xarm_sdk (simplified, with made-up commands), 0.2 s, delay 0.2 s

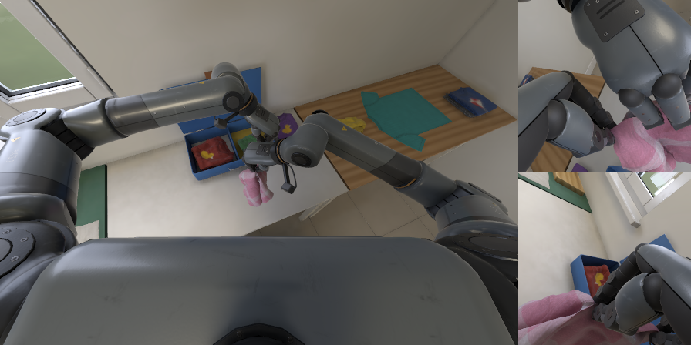R 380 13 291, 15 6 -99, 34 94 11, 0, tips 16 36 123, 24 49 124, 6 53 126, -13 47 121. L 465 -17 314, 9 3 -100, 24 97 5, 0, tips 16 -41 123, 24 -52 125, 6 -45 123, -13 -47 121. Base. Head 0 63. Camera 114 0 780, 45 0 -89, 0 -100 0
right.set_servo_cartesian([379.7, 12.6, 290.9, 173.7, 7.0, 159.4])
right.set_gripper_position(0)
right.move_thumb(15.8, 35.9, 123.3)
right.move_index(23.6, 49.0, 124.5)
right.move_middle(5.6, 52.6, 125.7)
right.move_ring(-12.6, 47.3, 121.2)
left.set_servo_cartesian([464.5, -17.2, 313.9, 176.9, 4.8, 166.0])
left.set_gripper_position(0)
left.move_thumb(15.5, -40.7, 123.4)
left.move_index(23.9, -51.6, 125.2)
left.move_middle(5.6, -45.4, 123.5)
left.move_ring(-12.6, -47.2, 121.2)
base.move(0.0, 0.0, 0.0)
head.move(-0.1, 63.0)

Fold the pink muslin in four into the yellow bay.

right.set_servo_cartesian([386.3, 26.7, 303.1, 172.8, 6.3, 152.8])
right.move_thumb(21.3, 68.0, 108.4)
right.move_index(21.7, 29.9, 115.8)
right.move_middle(5.6, 41.0, 119.7)
right.move_ring(-12.7, 47.2, 121.2)
left.set_servo_cartesian([465.1, -14.6, 331.6, 176.3, 4.2, 161.0])
left.move_thumb(21.1, -72.2, 107.6)
left.move_index(21.8, -30.6, 115.0)
left.move_middle(5.6, -38.8, 119.5)
left.move_ring(-12.7, -47.9, 121.2)
